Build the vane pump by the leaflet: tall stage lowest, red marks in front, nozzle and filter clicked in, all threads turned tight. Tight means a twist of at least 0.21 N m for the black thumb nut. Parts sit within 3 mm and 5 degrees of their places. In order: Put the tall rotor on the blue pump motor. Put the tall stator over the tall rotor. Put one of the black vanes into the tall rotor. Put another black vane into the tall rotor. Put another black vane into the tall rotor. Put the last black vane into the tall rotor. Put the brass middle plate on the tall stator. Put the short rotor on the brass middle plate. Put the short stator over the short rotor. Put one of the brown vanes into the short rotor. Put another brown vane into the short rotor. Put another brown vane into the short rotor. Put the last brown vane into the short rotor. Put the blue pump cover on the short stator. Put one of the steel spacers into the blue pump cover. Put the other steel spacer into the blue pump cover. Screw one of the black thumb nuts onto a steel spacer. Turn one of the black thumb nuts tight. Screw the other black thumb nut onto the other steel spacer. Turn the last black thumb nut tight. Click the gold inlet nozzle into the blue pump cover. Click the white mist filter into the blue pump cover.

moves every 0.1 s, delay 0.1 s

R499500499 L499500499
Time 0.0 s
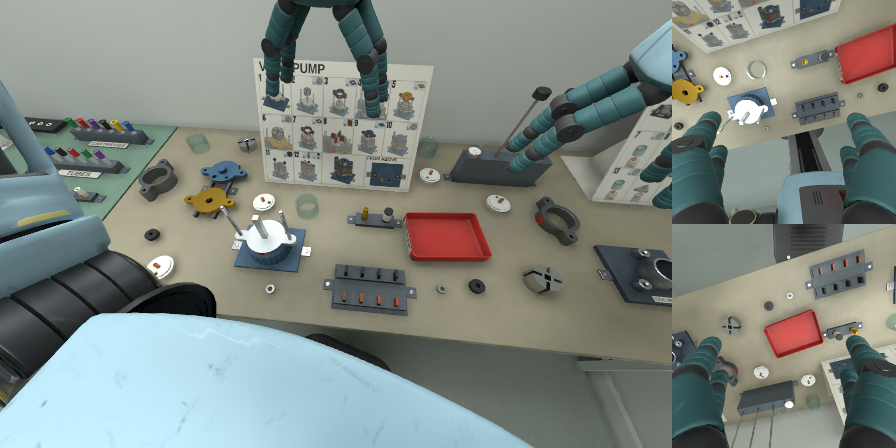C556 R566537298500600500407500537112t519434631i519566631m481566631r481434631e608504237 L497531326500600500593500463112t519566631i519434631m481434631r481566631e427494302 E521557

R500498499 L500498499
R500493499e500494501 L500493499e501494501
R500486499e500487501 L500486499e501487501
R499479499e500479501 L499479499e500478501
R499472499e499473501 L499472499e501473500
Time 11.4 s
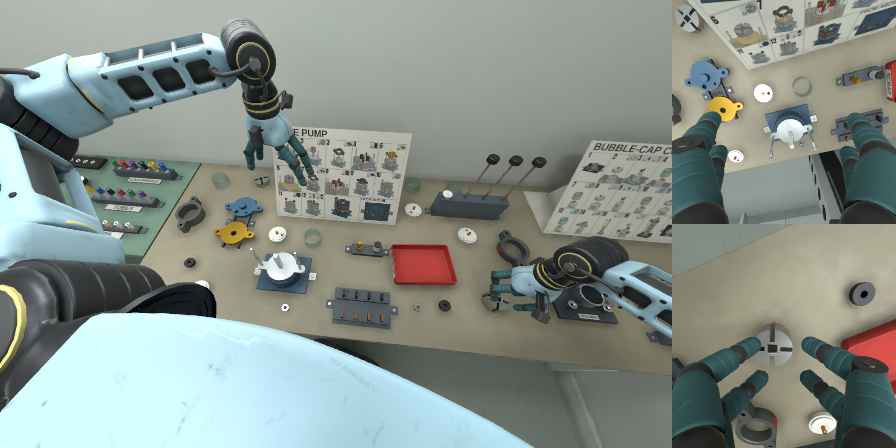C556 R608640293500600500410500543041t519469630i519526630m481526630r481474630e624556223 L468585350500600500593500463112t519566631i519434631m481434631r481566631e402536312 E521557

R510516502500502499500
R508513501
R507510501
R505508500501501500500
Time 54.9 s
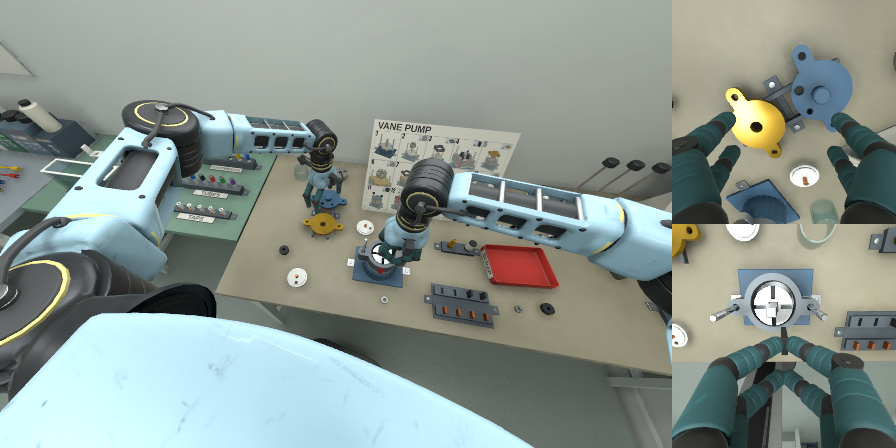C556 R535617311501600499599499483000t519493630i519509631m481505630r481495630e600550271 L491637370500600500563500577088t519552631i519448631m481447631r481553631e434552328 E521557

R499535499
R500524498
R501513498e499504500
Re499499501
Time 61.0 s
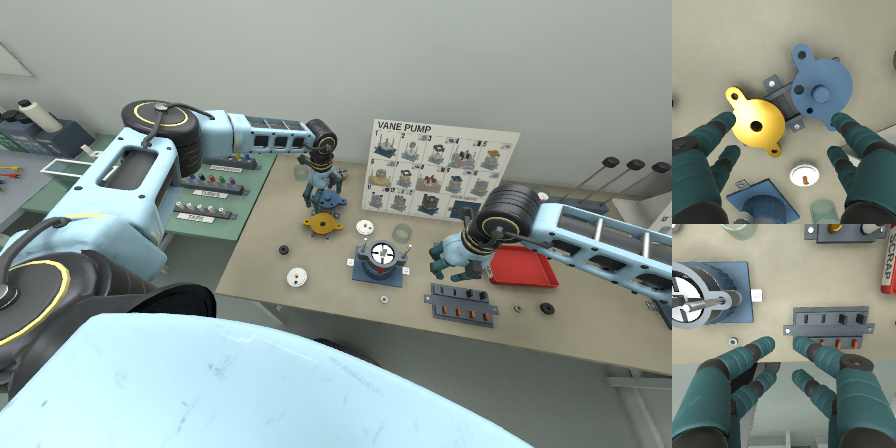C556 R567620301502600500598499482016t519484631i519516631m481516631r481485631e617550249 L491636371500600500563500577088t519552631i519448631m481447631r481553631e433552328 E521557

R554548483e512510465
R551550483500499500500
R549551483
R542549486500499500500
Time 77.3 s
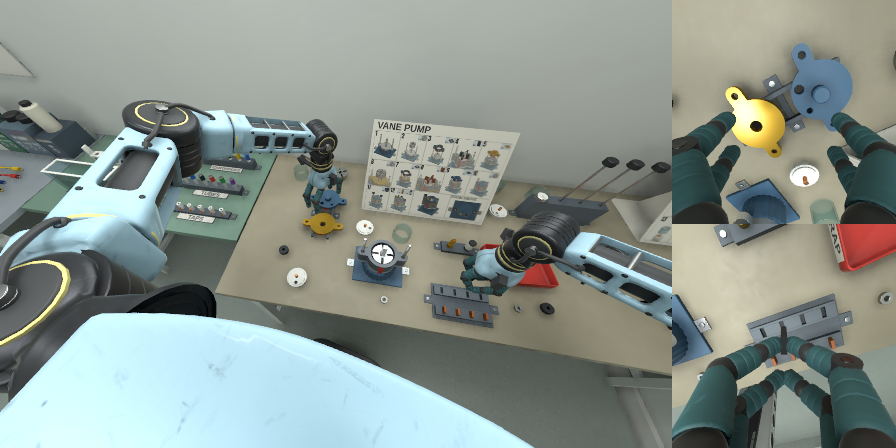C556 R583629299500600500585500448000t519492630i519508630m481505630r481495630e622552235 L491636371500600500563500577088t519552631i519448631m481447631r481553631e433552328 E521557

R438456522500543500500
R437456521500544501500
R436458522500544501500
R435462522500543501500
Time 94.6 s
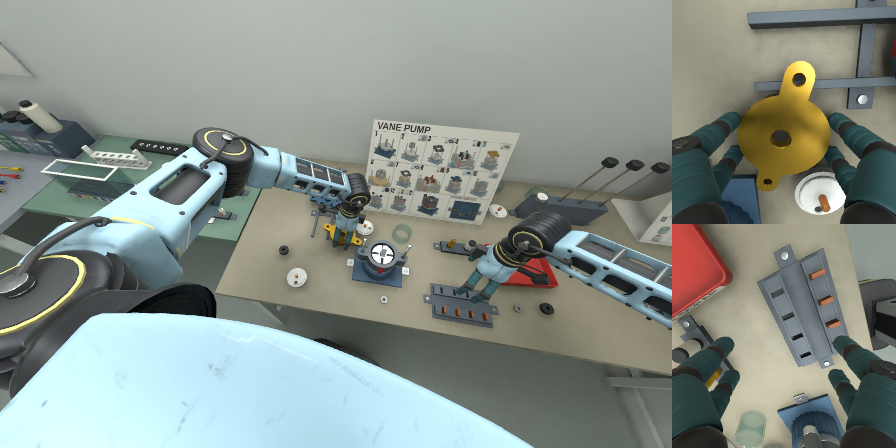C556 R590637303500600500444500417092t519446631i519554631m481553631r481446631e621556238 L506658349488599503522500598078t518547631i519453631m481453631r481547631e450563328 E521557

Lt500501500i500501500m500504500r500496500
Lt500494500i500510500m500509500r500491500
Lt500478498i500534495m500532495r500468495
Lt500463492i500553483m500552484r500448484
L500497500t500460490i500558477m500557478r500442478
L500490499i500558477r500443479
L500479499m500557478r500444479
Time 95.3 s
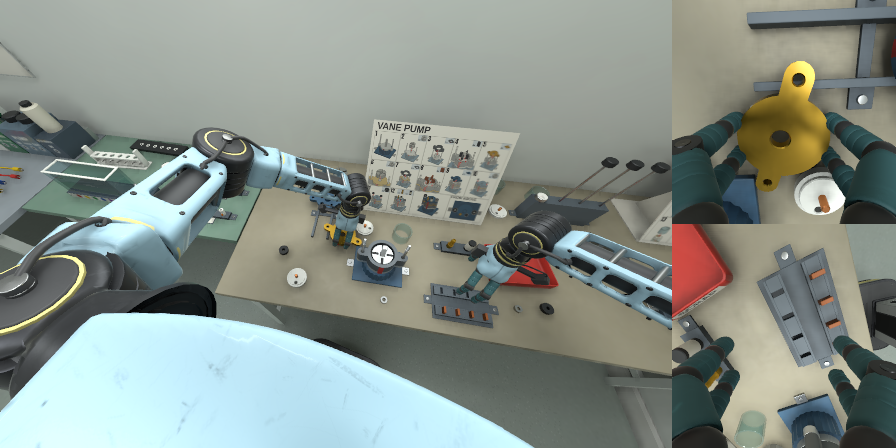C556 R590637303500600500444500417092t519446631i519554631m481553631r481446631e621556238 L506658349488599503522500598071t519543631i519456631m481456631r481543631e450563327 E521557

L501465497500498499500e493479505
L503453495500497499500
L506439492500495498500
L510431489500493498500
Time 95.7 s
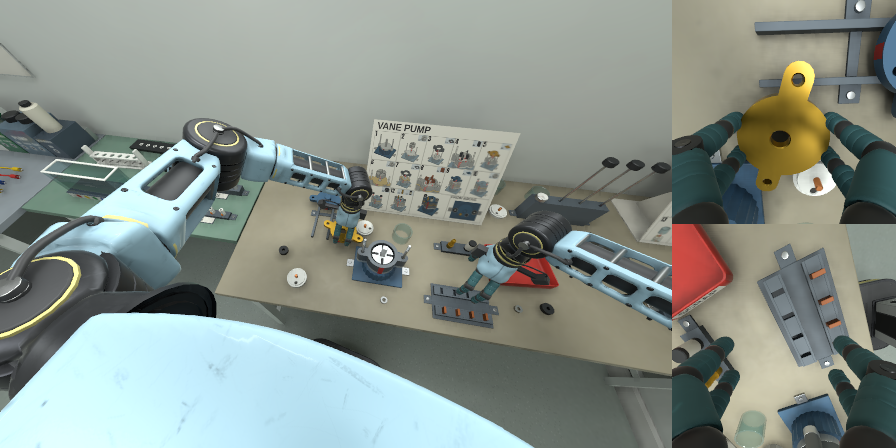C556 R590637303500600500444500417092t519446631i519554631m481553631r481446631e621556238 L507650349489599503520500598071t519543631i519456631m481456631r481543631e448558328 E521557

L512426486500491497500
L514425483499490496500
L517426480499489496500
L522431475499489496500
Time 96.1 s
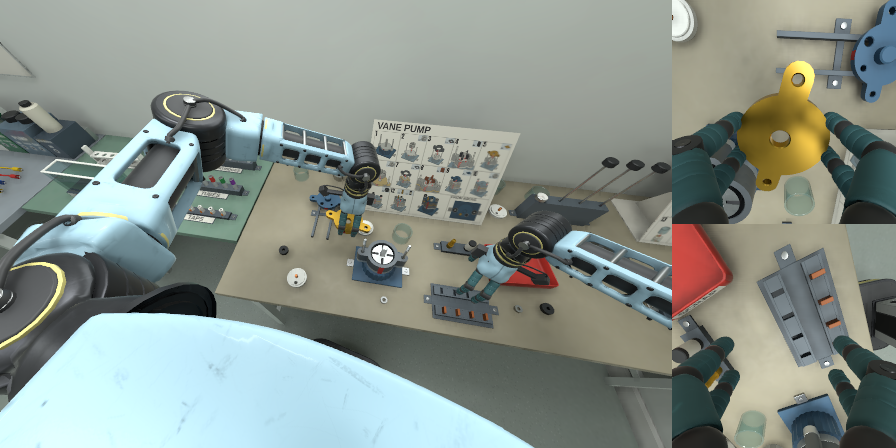C556 R590637303500600500444500417092t519446631i519554631m481553631r481446631e621556238 L510630345492600502512499599071t519543631i519456631m481456631r481543631e444548329 E521557

L530445467499488496500
L538464458499489496500
L543487453499490496500
L544504452499491497500e539504498
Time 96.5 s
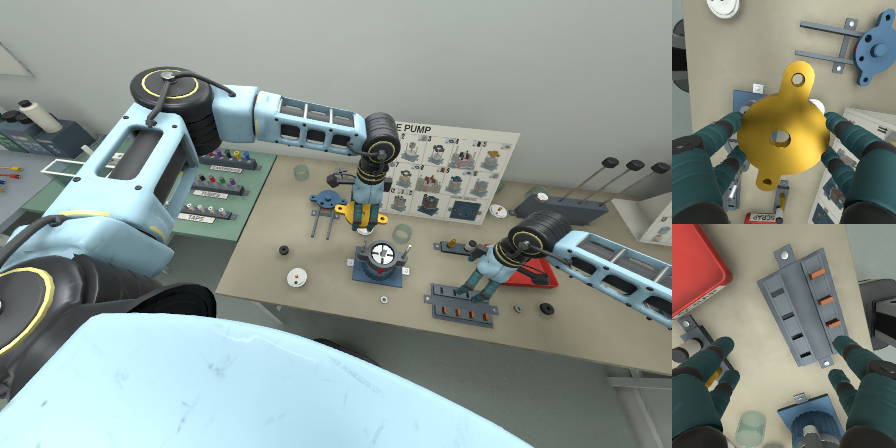C556 R590637303500600500444500417092t519446631i519554631m481553631r481446631e621556238 L518612337496600501500499600071t519543631i519456631m481456631r481543631e446541330 E521557

L538513459499493497500e537507497
L529515468499495498500e529509497
L517511480e520505497
L508506489
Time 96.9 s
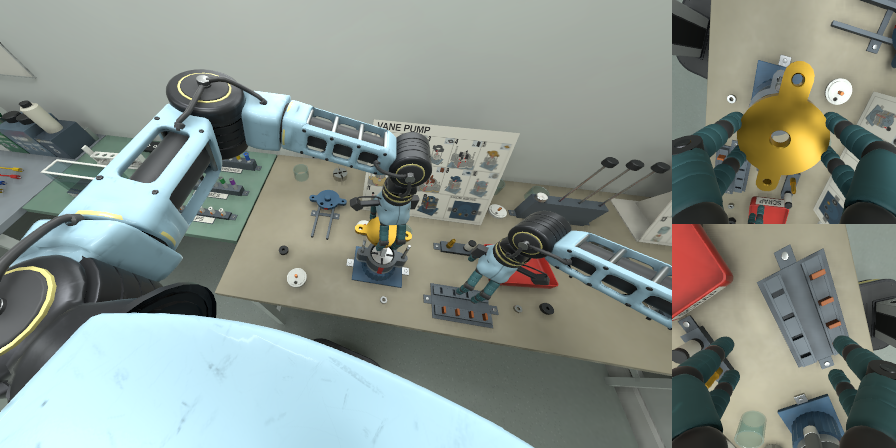C556 R590637303500600500444500417092t519446631i519554631m481553631r481446631e621556238 L530615324498600500492500600071t519543631i519456631m481456631r481543631e456543329 E521557

hold
hold
L499498499500500499500
hold
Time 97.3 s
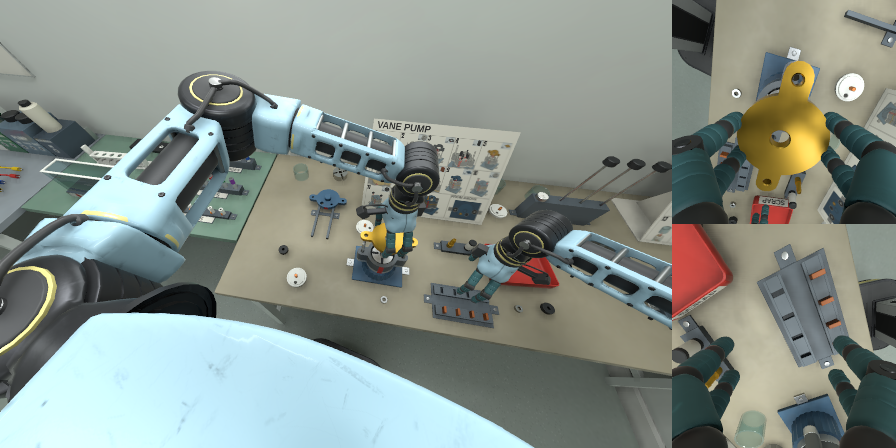C556 R590636303500600500444500417092t519446631i519554631m481553631r481446631e621556238 L533616322499600499491501600071t519543631i519456631m481456631r481543631e459543328 E521557

hold
L498501498
L498504498
L498506498
L498506499
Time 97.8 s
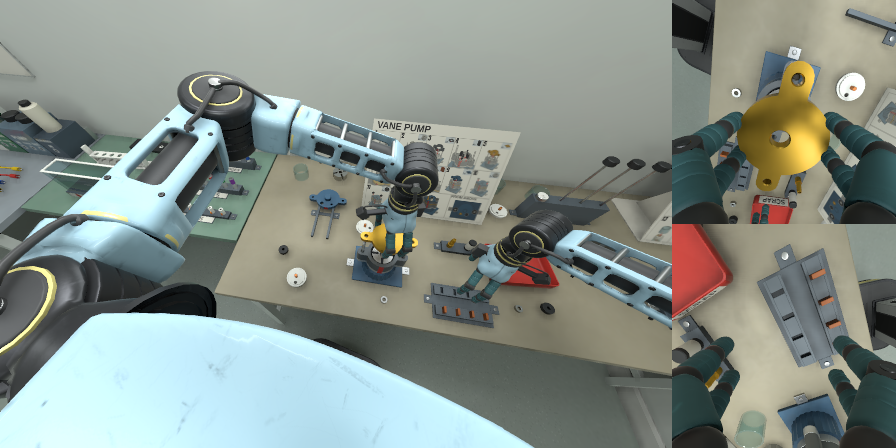C556 R590636303500600500444500417092t519446631i519554631m481553631r481446631e621556238 L533617321500600499491501600071t519543631i519456631m481456631r481543631e459543329 E521557

L498506499
L498506499
L499508499
L499510499
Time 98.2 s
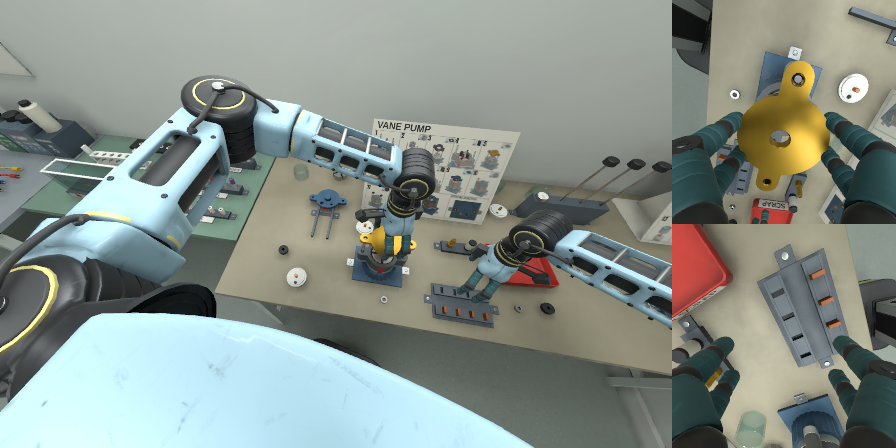C556 R590636303500600500444500417092t519446631i519554631m481553631r481446631e621556238 L533619321500600499491501600071t519543631i519456631m481456631r481543631e459544328 E521557

L499514499
L499518499
L498523499i501558477m501557478r501444479
L499526499i501558477m501557478r501444479
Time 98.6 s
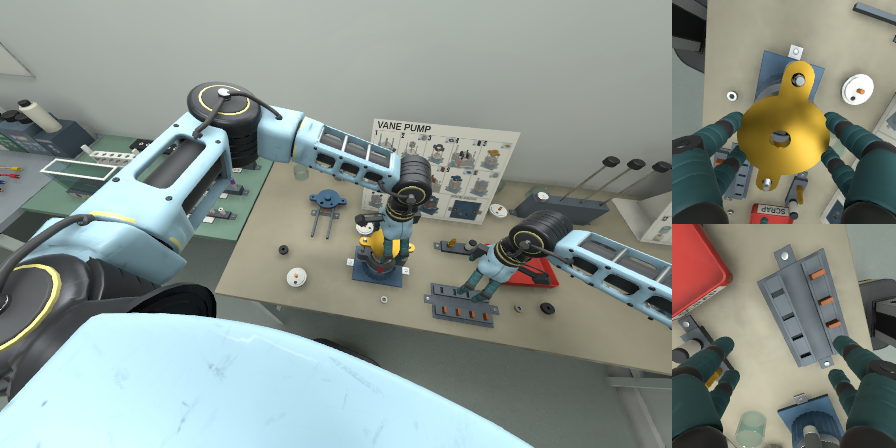C556 R590636303500600500444500417092t519446631i519554631m481553631r481446631e621556238 L533624321500600499491501600071t519543631i519456631m481456631r481543631e460547328 E521557

L499525499i501558477m501557478r501444479
L499522499i501558477m501557478r501444479
L499517499i501558477m501557478r501444479
L499511499i501558477m501557478r501444479
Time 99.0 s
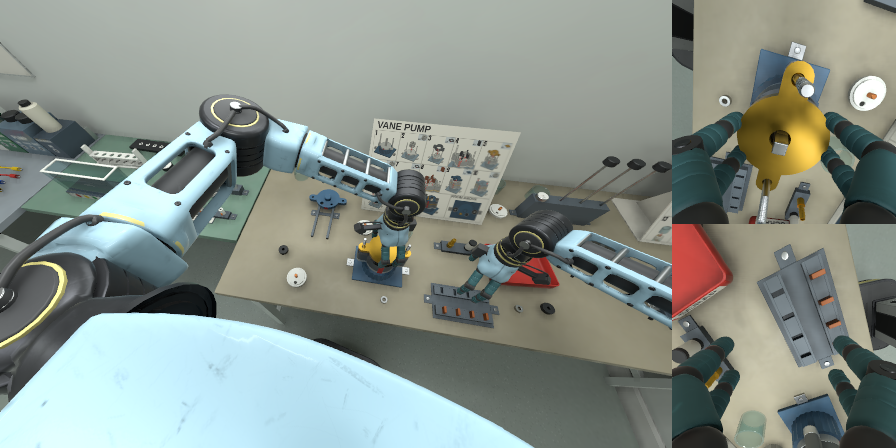C556 R590636303500600500444500417092t519446631i519554631m481553631r481446631e621556238 L533632321500600499491501600071t519543631i519456631m481456631r481543631e461551328 E521557

Li501558477m502557478r502444479
Li502558477m502557478r502444479
Li502558477m502557478r502444479
Li502558477m502557478r502444479
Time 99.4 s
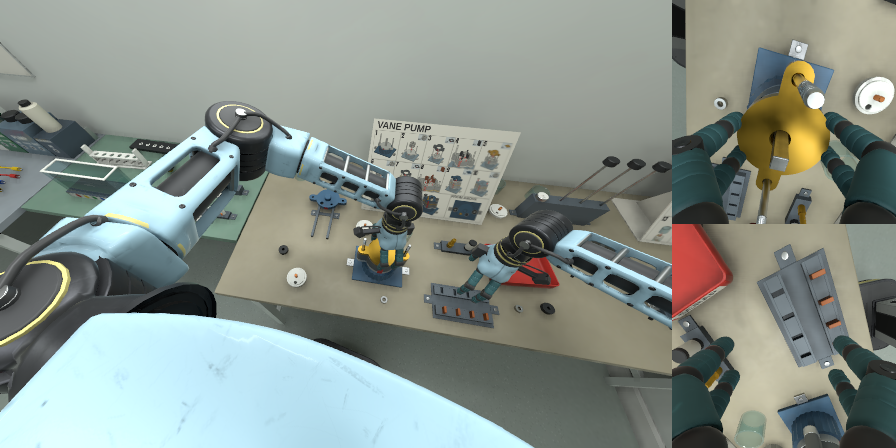C556 R590636303500600500444500417092t519446631i519554631m481553631r481446631e621556238 L533635321500600499491501600071t519543631i519456631m481456631r481543631e462552328 E521557

Li502558477m502557478r502444479
Li502558477m502557478r502444479
L499500499t499471495i501547487m501545488r502456488
Lt500490500i501517499m501516499r501484499
Lt500501500i500499500m500499500r500501500
Lt500503500i500497500m500497500r500503500
Lt500504500i500495500m500495500r500505500
Lt499508500i500492500m500492500r500508500
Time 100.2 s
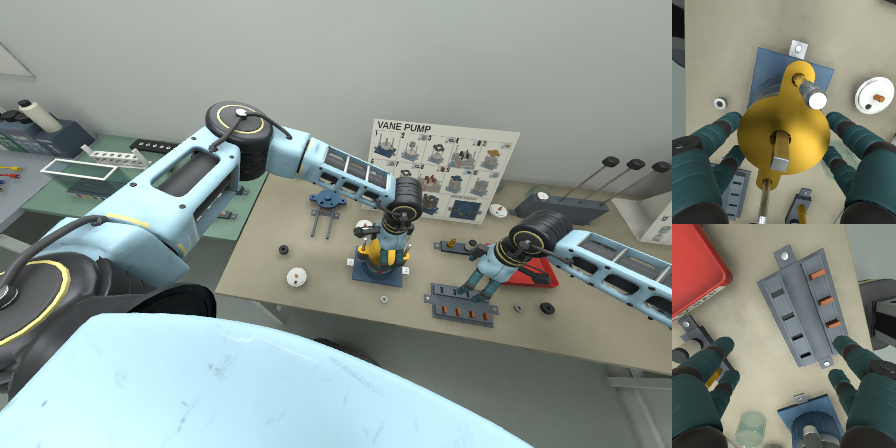C556 R590636303500600500444500417092t519446631i519554631m481553631r481446631e621556238 L533635322500600500491500600077t520546631i519453631m481454631r481546631e462553328 E521557

Lt499508500m500492500
Lt499504500i500497500m500496500r500504500
L498499500
Lm500501500
L498497500
L499490499
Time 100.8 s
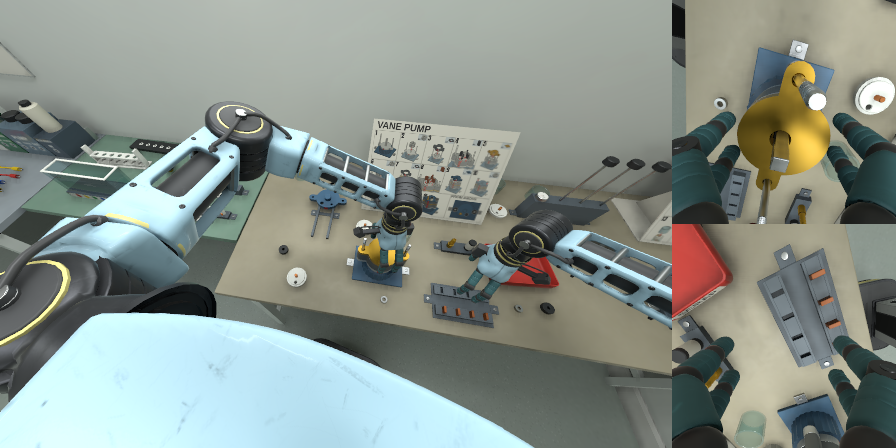C556 R590636303500600500444500417092t519446631i519554631m481553631r481446631e621556238 L533635322500600499491501600089t518553631i519447631m481447631r481552631e462553328 E521557

L497481499
L485474501
L469474503
L450481507500499500500
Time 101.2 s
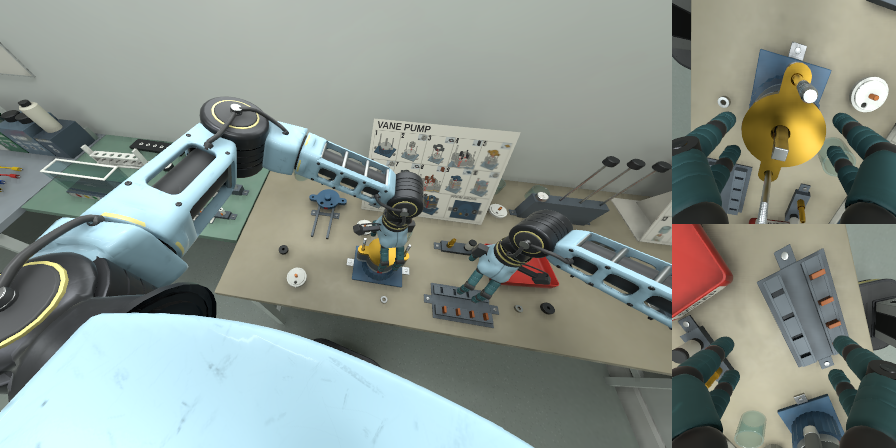C556 R590636303500600500444500417092t519446631i519554631m481553631r481446631e621556238 L532631322500600499491501600089t518553631i519448631m481448631r481552631e460550328 E521557

L435491508500498500500
L426498510
L422502510500498500500e428492493
L421504510500498500500
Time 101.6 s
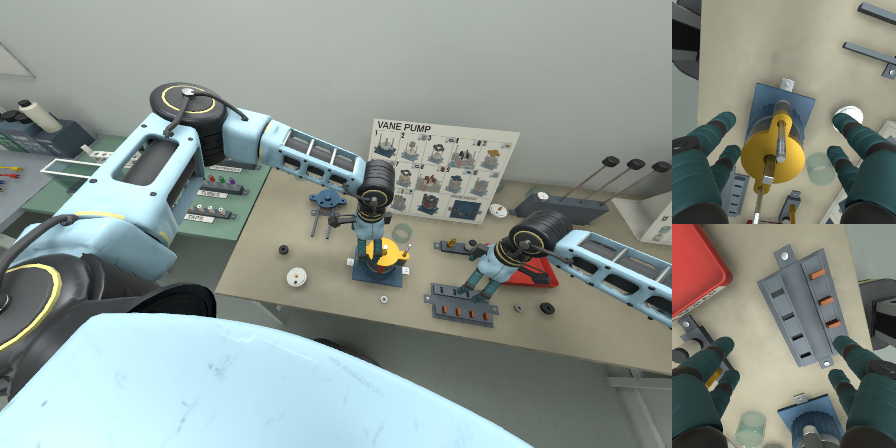C556 R590636303500600500444500417092t519446631i519554631m481553631r481446631e621556238 L516627324501600500490500599089t518553631i519448631m481448631r481552631e443547330 E521557

L421504509
L422504508500498501500
L425503508500498501500
L436503507500498501500
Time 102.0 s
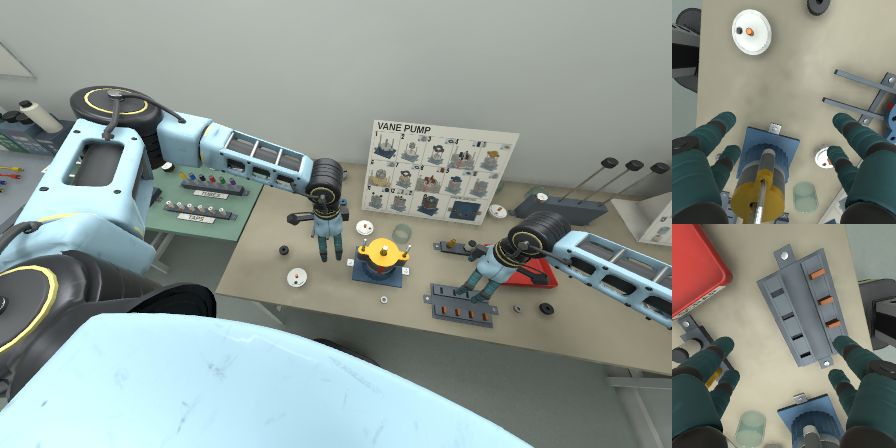C556 R590637303500600500444500417092t519446631i519554631m481553631r481446631e621556238 L493629328501600500488500599089t518553631i519448631m481448631r481552631e421546325 E521557

L450502506
L468501503
hold
L493500500
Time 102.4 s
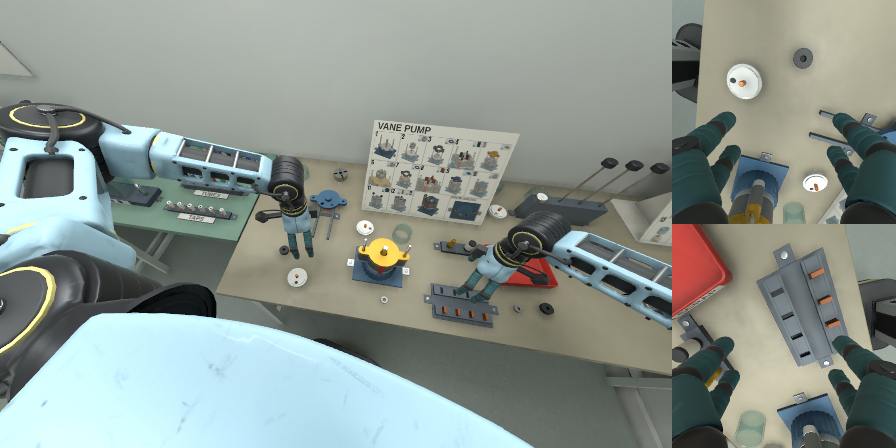C556 R590637303500600500444500417092t519446631i519554631m481553631r481446631e621556238 L476630330501600500486500599089t518553631i519448631m481448631r481552631e406546316 E521557

hold
hold
hold
B502498500
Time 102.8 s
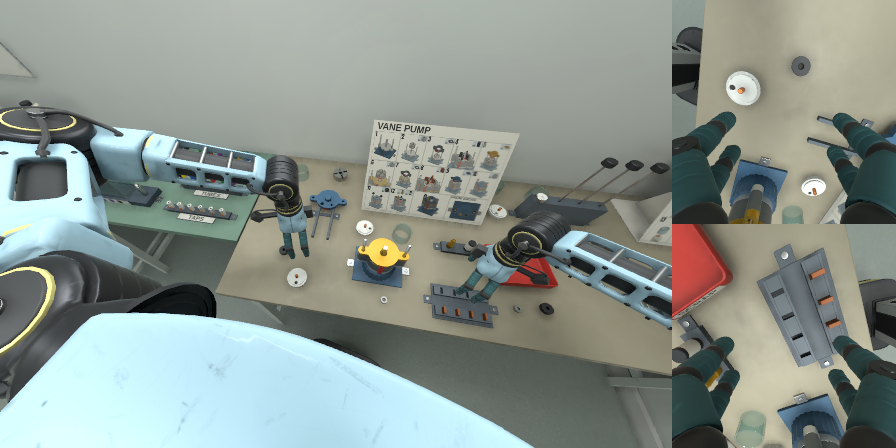C556 R590637303500600500444500417092t519446631i519554631m481553631r481446631e621556238 L474630330500600500486500599089t518553631i519448631m481448631r481552631e404546315 E521557

B508493500
B517485500
B527476500
B535469499
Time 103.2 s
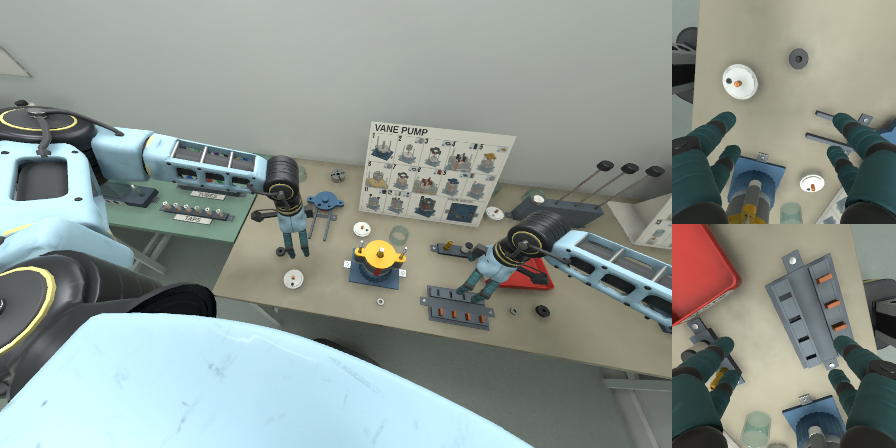C556 R591637304500600500444500417092t519446631i519554631m481553631r481446631e622556239 L475630331501600500486500599089t518553631i519448631m481448631r481552631e405546316 E521557

B542463499
B546459499
B550455500
B551454500
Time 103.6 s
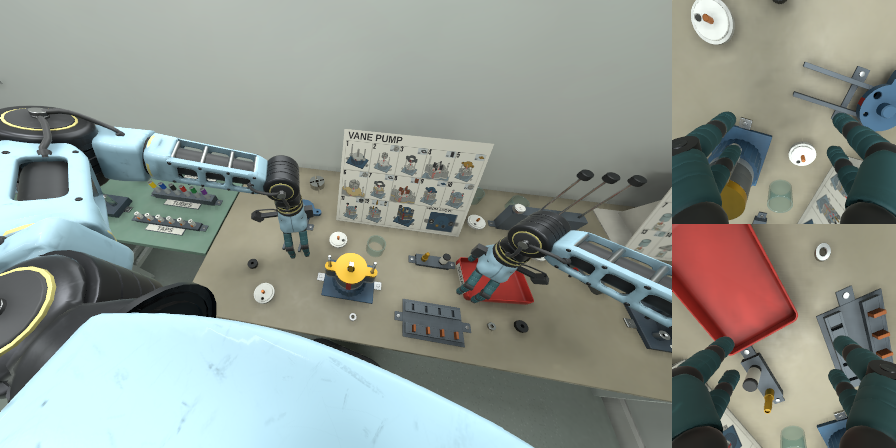C556 R590637304500600500444500417092t519446631i519554631m481553631r481446631e618556237 L474630330500600500486500599089t518553631i519448631m481448631r481552631e402546314 E521557

B552454500
B549456499
B546459499
B540464499
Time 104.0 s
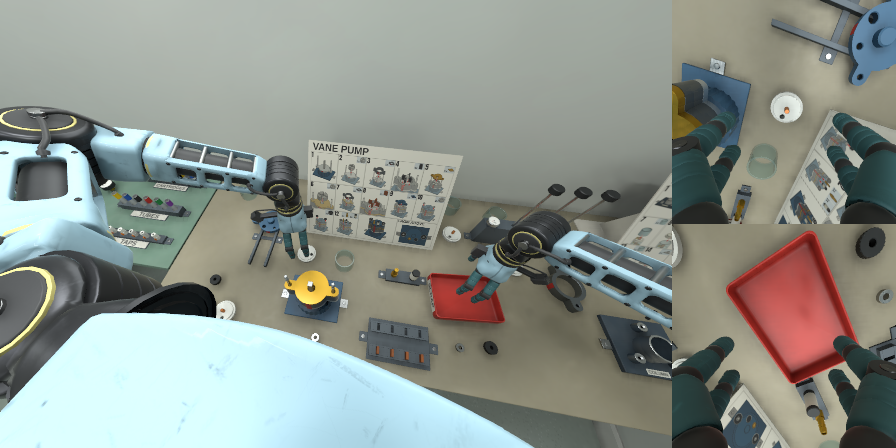C556 R590637303500600500444500417092t519446631i519554631m481553631r481446631e618556237 L474630330500600500486500599089t518553631i519448631m481448631r481552631e401546313 E521557

B534471500
B525478500
B516486500
B507493500
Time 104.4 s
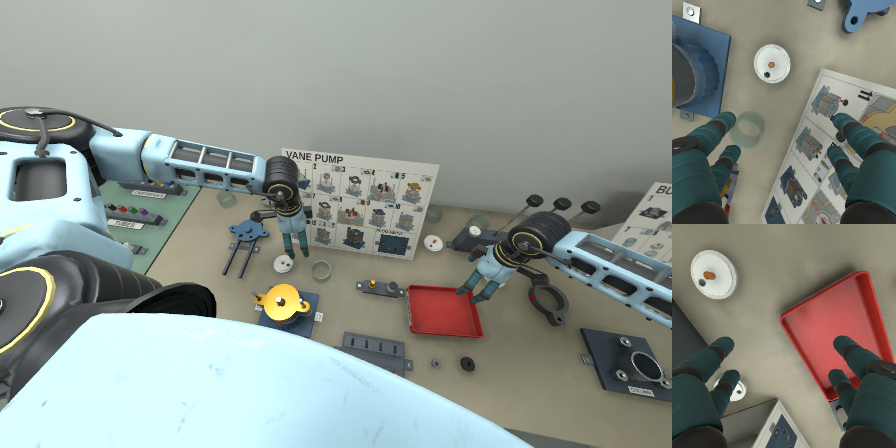C556 R589638303499600500444499417092t519446631i519554631m481553631r481446631e619556237 L474630329500600500486500599089t518553631i519448631m481448631r481552631e402546314 E521557

hold
hold
hold
hold
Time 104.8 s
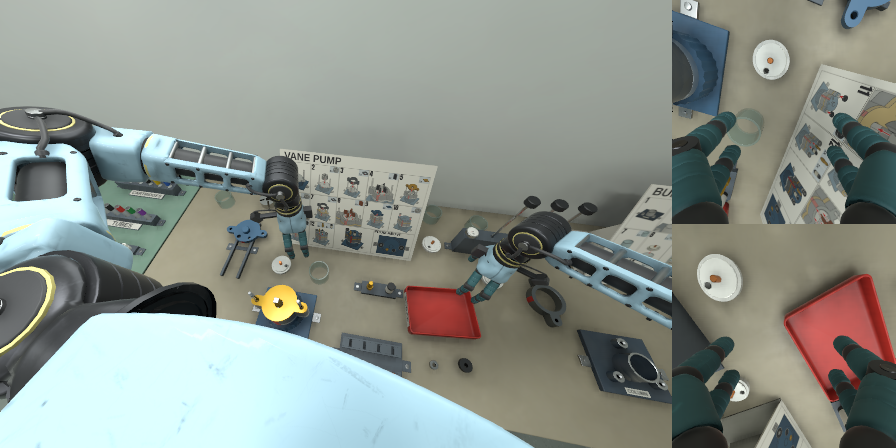C556 R590637303500600500444500417092t519446631i519554631m481553631r481446631e622556238 L474630330500600500486500599089t518553631i519448631m481448631r481552631e405546315 E521557

hold
hold
hold
hold
